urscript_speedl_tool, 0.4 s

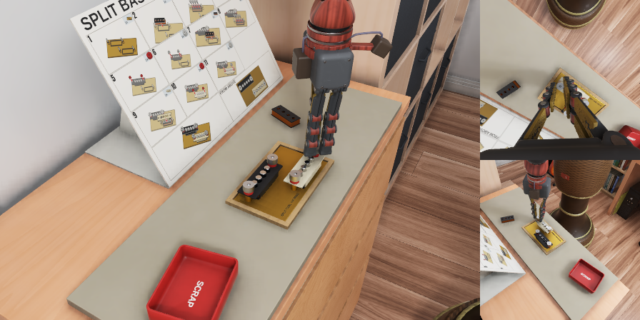R 127 488 650, 0 100 0, 15 0 -99, 15. Camera 1335, 0 63 77, 100 0 0

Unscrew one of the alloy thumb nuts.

speedl(in_tool([0.000, 0.000, 0.000, 0.01, -0.01, -2.24]), a=5)
rq_move(237)
